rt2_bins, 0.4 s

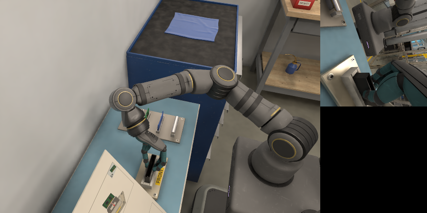R 425 169 55, -4 47 -88, -100 -7 1, 10, tips 13 25 104, 18 47 105, 3 48 105. Camera 324 492 662, 18 -67 -72, -95 -31 4

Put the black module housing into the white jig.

0 129 128 144 128 128 127 206 127 120 130 128 134 129 128 133 129
